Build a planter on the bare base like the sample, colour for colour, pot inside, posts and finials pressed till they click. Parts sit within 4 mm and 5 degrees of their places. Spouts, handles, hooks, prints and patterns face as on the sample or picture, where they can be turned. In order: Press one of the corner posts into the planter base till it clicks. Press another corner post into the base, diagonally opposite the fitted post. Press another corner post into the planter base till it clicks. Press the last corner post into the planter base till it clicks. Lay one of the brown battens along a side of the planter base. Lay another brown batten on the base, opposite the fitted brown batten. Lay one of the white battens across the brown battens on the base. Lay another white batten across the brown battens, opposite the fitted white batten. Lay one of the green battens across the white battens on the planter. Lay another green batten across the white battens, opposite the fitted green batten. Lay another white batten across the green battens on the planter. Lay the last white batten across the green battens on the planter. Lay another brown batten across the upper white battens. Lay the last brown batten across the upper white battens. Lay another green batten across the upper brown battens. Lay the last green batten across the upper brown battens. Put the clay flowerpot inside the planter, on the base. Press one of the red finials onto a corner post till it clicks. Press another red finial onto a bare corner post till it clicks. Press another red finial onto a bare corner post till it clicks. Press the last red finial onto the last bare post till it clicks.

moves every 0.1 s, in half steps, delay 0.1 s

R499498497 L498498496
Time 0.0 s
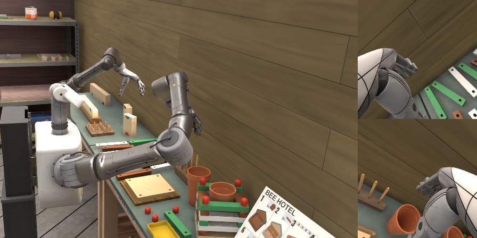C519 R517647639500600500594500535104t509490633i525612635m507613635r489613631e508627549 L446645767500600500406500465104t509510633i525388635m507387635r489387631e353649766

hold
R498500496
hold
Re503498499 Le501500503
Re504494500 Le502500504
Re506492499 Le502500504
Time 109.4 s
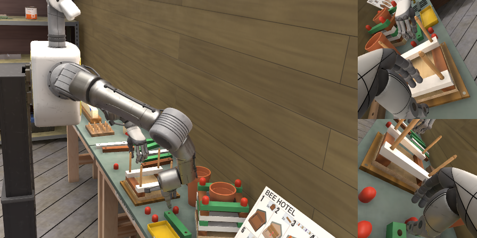C519 R506713606515596522491479597035t514525634i525576635m506577635r489577631e503600520 L461698681501600500431500573041t514478634i525421635m507421635r489420631e380633757

L499504615500476500500
L518506614500476500500
L530504612502476501500
L540502608502476501500
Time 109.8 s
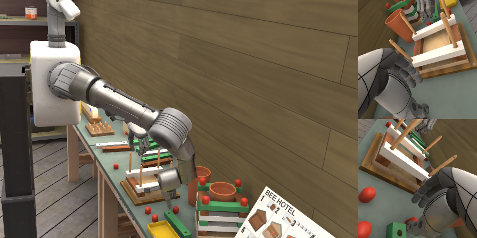C519 R506713606515596522491479597035t514525634i525576635m506577635r489577631e503600520 L464699704500600500420501560041t514478634i525421635m507421635r489420631e372623762

L544502608502478501500
L546502604500478500500
L544502599501480498500
L534502580501484498500
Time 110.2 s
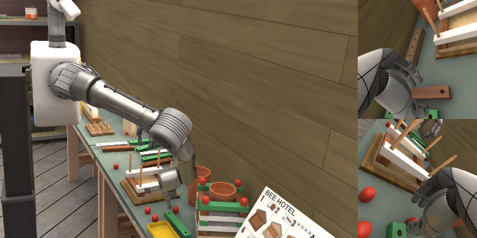C519 R506713606515596522491480597035t514525634i525576635m506577635r489577631e503600520 L474700726500600499412500547041t514478634i525421635m507421635r489420631e375617765

L523500558503488499500
L512498529
hold
L498498499
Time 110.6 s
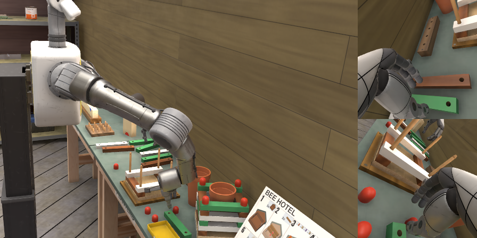C519 R506713606515596522491480597035t514525634i525576635m506577635r489577631e503600520 L477700734500600500409500542041t514478634i525421635m507421635r489420631e376615766

L496498498500500500500
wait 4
L499498497
R499500497
L499498497
R499498497
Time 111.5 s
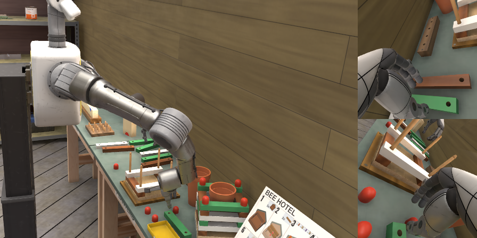C519 R506713606515596522491480597035t514525634i525576635m506577635r489577631e503600520 L477700734500600500409500542041t514478634i525421635m507421635r489420631e377615766

hold
hold
R496514498
R498528499
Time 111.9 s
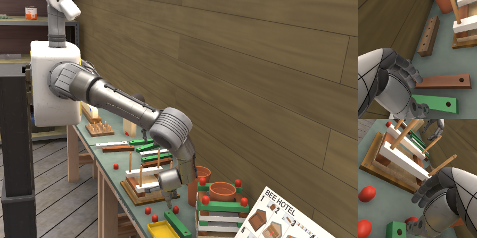C519 R506713606515596522491480597035t514525634i525576635m506577635r489577631e503601520 L477700733500600500409500542041t514478634i525421635m507421635r489420631e377615766

R498530499e494532506
R497522501e497522505
R495512504501498503500
R494504511500498509500
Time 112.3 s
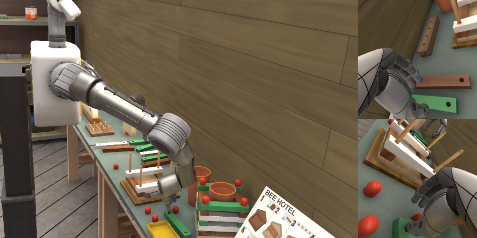C519 R506718606515596522491479597035t514525634i525576635m506577635r489577631e503605521 L477700733500600500409500542041t514478634i525421635m507421635r489420631e377615766

R495502518500496513500
R493502521498496517500
R491500525498496517500
R488500530498498517500
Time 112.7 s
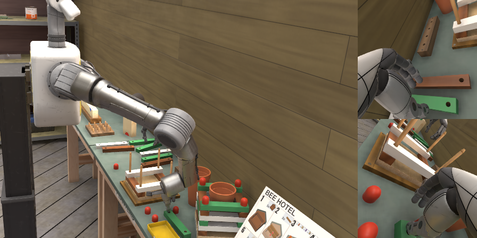C519 R505719609505598521491479597036t514524634i525576635m506577635r489577631e508601532 L477700733500600500409500542041t514478634i525421635m507421635r489420631e377615766

R484500534501498512500
R481500535t500501500
R488500523
R493496510t500502500
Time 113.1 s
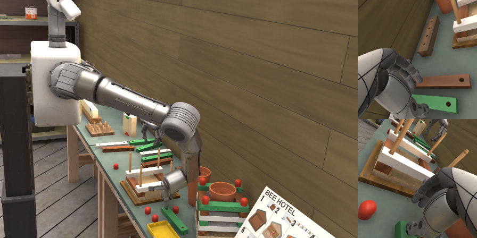C519 R502719616498598521491479597036t514524634i525576635m506577635r489577631e510601538 L477700734500600500409500542041t514478634i525421635m507421635r489420631e376615766

R497476501
R498458499
R499462497t500499500
Rt500499500
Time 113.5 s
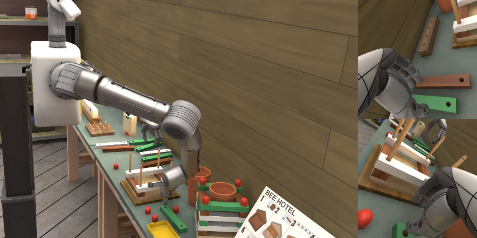C519 R502713617499598521491479597034t514526634i525576635m506577635r489577631e511596536 L477700734500600500409500542041t514478634i525421635m507421635r489420631e376615766

hold
hold
R501500494497510501500t500498500i500502500m500502500r500502500
R504500488496520500500t500497500i500503500m500503500
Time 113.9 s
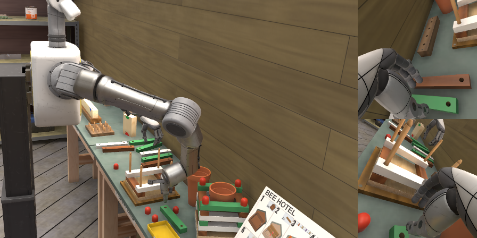C519 R502712616499598521491479597035t514525634i525576635m506577635r489577631e510597535 L477700734500600500409500542041t514478634i525421635m507421635r489420631e376615766

R504500480496532500500r500502500 L497498496
R507500474496538500500t500499500
R506500472495540502500
R508500473493540501500e431566417
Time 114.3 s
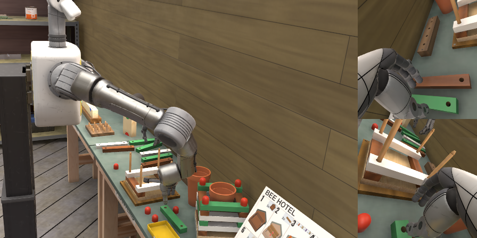C519 R503713613502599516514483598041t514522634i525579635m506579635r489580632e501606519 L477700733500600500409500542041t514478634i525421635m507421635r489420631e376615766

R510500473493540501500
R512500474495542502500
R510500473495542502500
R510500473495542502500e432562461
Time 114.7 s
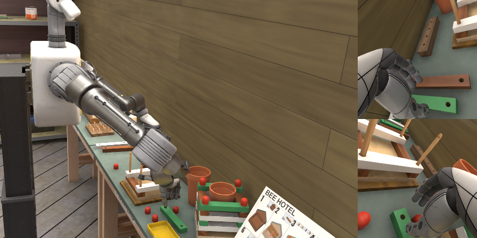C519 R506713607504599510541489590041t514522634i525579635m506579635r489580632e487618506 L477700733500600500409500542041t514478634i525421635m507421635r489420631e377615766

R510500473495542502500e442554473
R510502473494542503500e452546483
R511502476494542503500e462540491
R511502476494540503500e466538495
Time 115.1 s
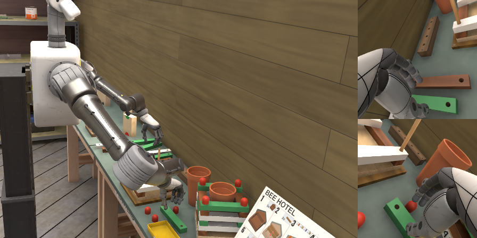C519 R508713601503600505566494575041t514522634i525579635m506579635r489580632e476628501 L477700733500600500409500542041t514478634i525421635m507421635r489420631e377615766

R511502476495540504500e471534498
R510502478495538504500e478530504
R508510481496532503500e483526507
R505516487497522501500
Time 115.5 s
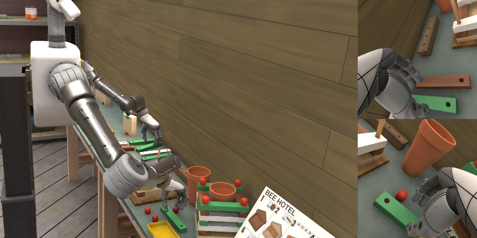C519 R510714596500600501584499554041t514522634i525579635m506579635r489580632e471633501 L477700733500600500409500542041t514478634i525421635m507421635r489420631e377615766

R501514494499512502500
R498504499500504500500
hold
hold
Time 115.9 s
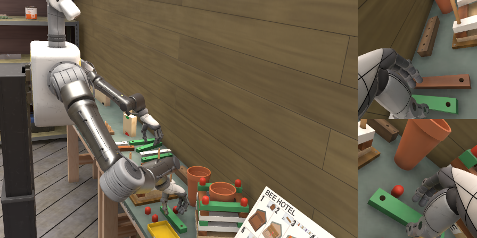C519 R511716595500600500588500548041t514522634i525579635m506579635r489580632e470635502 L477701733500600500409500542041t514478634i525421635m507421635r489420631e377615766

R498514499
R500532500
R500538500500498500500
R500530500
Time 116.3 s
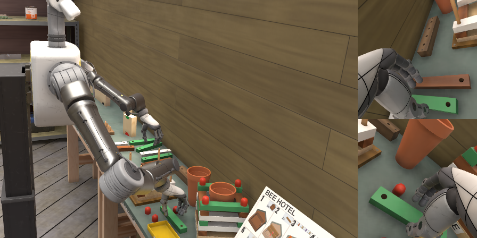C519 R511721595500600500588500548041t514522634i525579635m506579635r489580632e469638503 L477700733500600500409500542041t514478634i525421635m507421635r489420631e377615766

R498518499
R498510499
hold
hold
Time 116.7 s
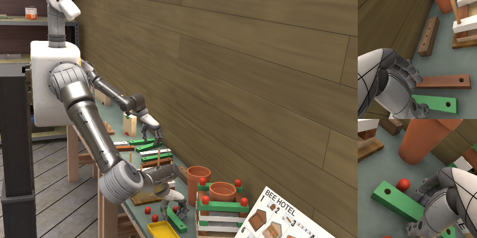C519 R511724595500600500587500548041t514522634i525579635m506579635r489580632e469639504 L477700733500600500409500542041t514478634i525421635m507421635r489420631e377615766

hold
Rt501504500i500497500m500497500r500496500
Rt501506500i500496500m500495500r500495500
Ri500496500r500495500
Rt501505500i500496500m500495500r500495500
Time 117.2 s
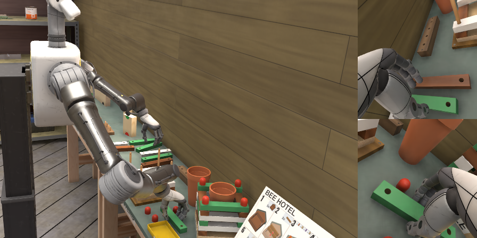C519 R511724595500600500587500549033t515526634i525576635m506576635r489576632e469639504 L477700733500600500409500542041t514478634i525421635m507421635r489420631e377615766

Rt501504500i500496500m500495500r500495500
Rt500499500i500496500m500495500r500494500
Rt500505499i500499500m500500499r500499500
Rt501514497i499496499m500499499r500498499
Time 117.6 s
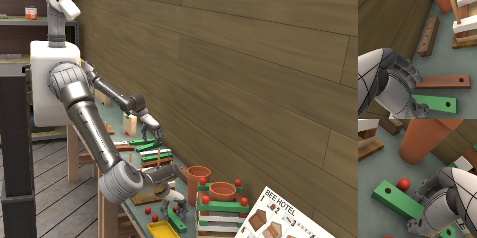C519 R511724595500600500587500549030t514526635i525572635m506572636r489571632e469639504 L477700733500600500409500542041t514478634i525421635m507421635r489420631e377615766

Rt502523494i499493498m500497499r500497499
Rt502523493i499490497m500495498
Rt502522493i499488497m500493498
Rt502521494
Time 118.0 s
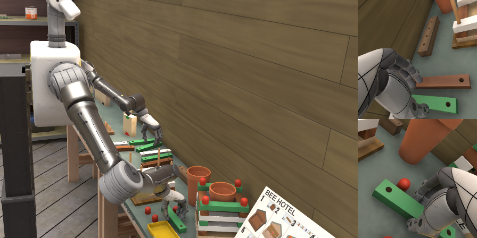C519 R511724595500600500587500549027t515530634i525573635m507573635r489572632e469639504 L477700733500600500409500542041t514478634i525421635m507421635r489420631e377615766

Rt502521494
Rt502521494
Rt502522493
R498482499t502522493
R497454501t502522493
R494426515t502521494
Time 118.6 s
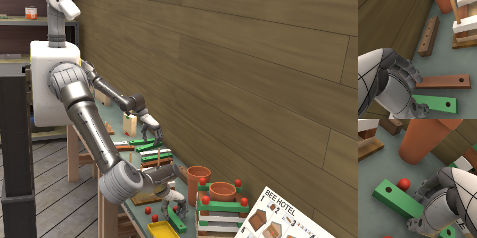C519 R511722595500600500587500549027t515530634i525573635m507573635r489572632e470637503 L477700733500600500409500542041t514478634i525421635m507421635r489420631e377615766

R485410540t502521494r500495498
R476410565500502500500t502521494
R470422586t501522493
R466434597500502500500t501522493r500497499e532542576
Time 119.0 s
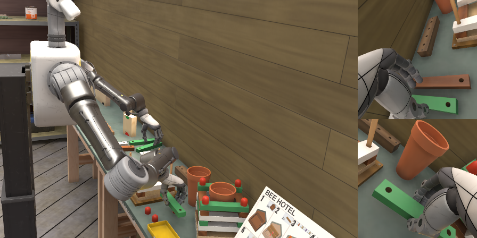C519 R508705604500600500588500548027t515530634i525573635m507573635r489572631e475637508 L477700733500600500409500542041t514478634i525421635m507421635r489420631e377615766

R460438599500502500500t501522493e530546587
R452438592500502500500t501522493e529542593
R443438585t501522493e527536597
R433436578500502500500t501521494e522532598
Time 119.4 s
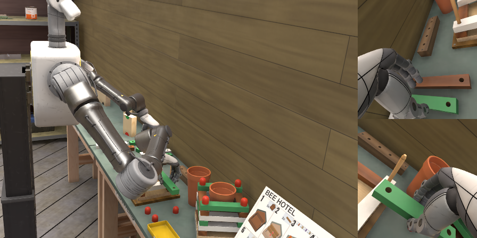C519 R500693624500600500589500546027t515530634i525573635m507573635r489572631e481645526 L477701733500600500409500542041t514478634i525421635m507421635r489420631e377615766

R422436569t501521494e525524602
R414438558500502500500t501521493e535504603
R407440550t501522493e541492609
R406444544499502502500t501522493e542484616
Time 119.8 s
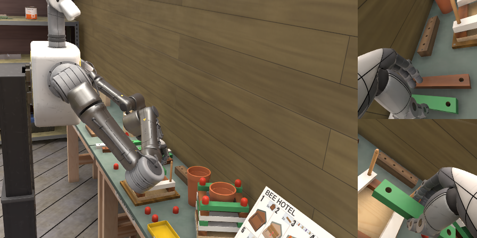C519 R484680638500600501589499545027t515530634i525573635m507573635r489572631e487648546 L477700733500600500409500542041t514478634i525421635m507421635r489420631e377615766

R405456542497502501500t501521494e534482623
R423482533t501521494e527478601
R454518518t501521494e521476554
R481534506t501521494e516482517
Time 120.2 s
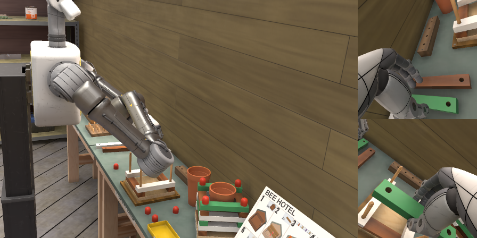C519 R467674646501600500590499544027t515530634i525573635m507573635r489572631e493644566 L477701734500600500409500542041t514478634i525421635m507421635r489420631e377615766

R495522497t501522494e508490502
R498506495502502501500t501522494e504496500
R499498497t501522493e503498499
Rt501522493
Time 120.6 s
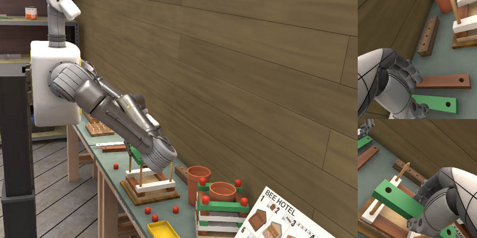C519 R466678646500600500590500543027t515530634i525573635m507573635r489572631e494643566 L477701733500600500409500542041t514478634i525421635m507421635r489420631e377616766

Rt501522493
R499502497500498500500t501521493
R500506496499494502500t501521493e511486492
R500508496499492502500t501521493e515480492
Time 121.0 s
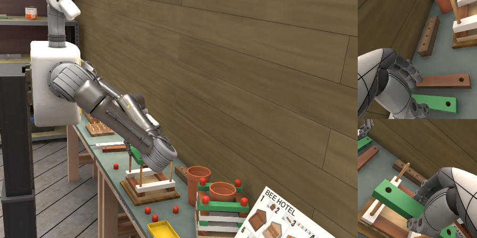C519 R466678647500600500590500544027t515530634i525573635m507573635r489572631e495642566 L477701734500600500409500542041t514478634i525421635m507421635r489420631e377615766

R499508497t501521494e515482497
R499510497t501521494e510488499
R499510497t500521494e509490500
R499510497t500521494e507492499
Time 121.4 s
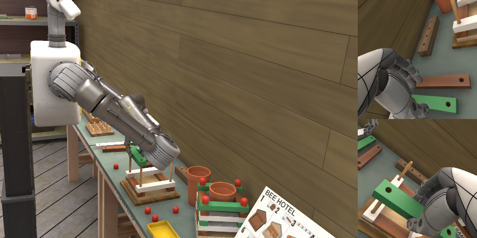C519 R466681646499600500588501547027t515530634i525573635m507573635r489572631e497639566 L477701734500600500409500542041t514478634i525421635m507421635r489420631e377615765

R499510497t500521494e507492499
R499510497t500521494e509490500
R499510497t500521494e508490502
R498510499t500522494e508492502
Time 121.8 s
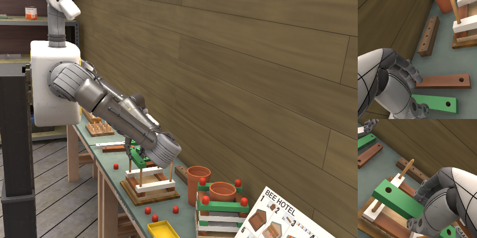C519 R466683646499600500588501547027t515530634i525573635m507573635r489572631e498637566 L477701733500600500409500542041t514478634i525421635m507421635r489420631e377615766

R499512497t500521494e506492501
R499510497t500522494e506492501
R499510497t500522493e506492501
R496508498t500522493e508492502
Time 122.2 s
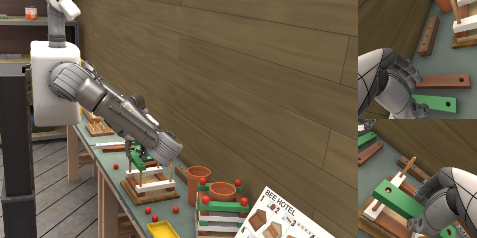C519 R466685647499600500588501547027t515530634i525573635m507573635r489572631e499636567 L477701734500600500409500542041t514478634i525421635m507421635r489420631e377615766

Rt500521493
Rt500521494
Rt500521494
Rt500521494
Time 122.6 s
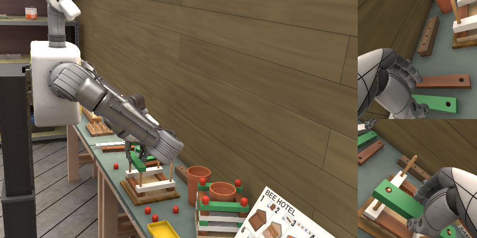C519 R466686647499600500588501547027t515530634i525573635m507573635r489572631e499635567 L477701733500600500409500542041t514478634i525421635m507421635r489420631e377615766

R499510497t500521494
R499532497t500521494e505492503
R499554497t500521494e508488507
R499564497t500521494e513480518
R499564497t500521494e516474529
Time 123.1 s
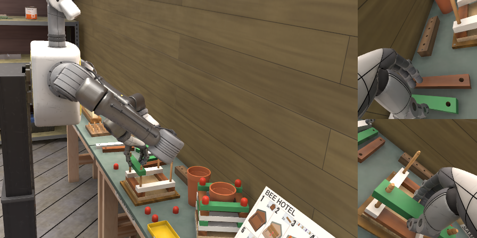C519 R466694647499600499588501547027t515530634i525573635m507573635r489572631e500634569 L477700734500600500409500542041t514478634i525421635m507421635r489420631e377615765

R499556497t500521494e515472535
R499540497t500521494e513476530
R499522497t500521494e507486520
R499508497t500512497i499493498m500496499r500498500e504492509
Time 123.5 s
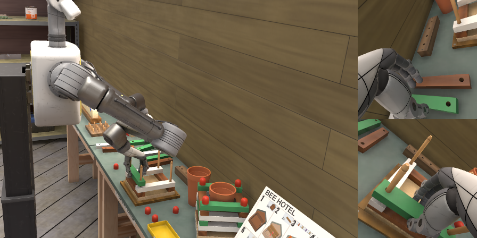C519 R466705647499600500588501547027t515530634i525573635m507573635r489572631e502630575 L477701734500600500409500542041t514478634i525421635m507421635r489420631e377616766

R499502497t500501500i500499500m500499500r500499500
Rt500499500i500501500m500501500r500501500
hold
Rt500500499i500501500m500502500r500502500
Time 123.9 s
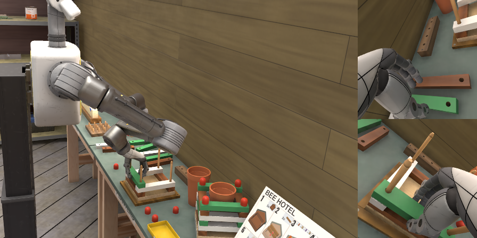C519 R466706647499600500588501547031t515527634i525574635m507574635r489573632e502629575 L477701733500600500409500542041t514478634i525421635m507421635r489420631e377615766

Ri500501500
Rt499496500i500505500m500504500r500505500
Rt499494500i500506500m500505500r500506500
Rt499495500i500504500m500504500
Rt500498500i500501500
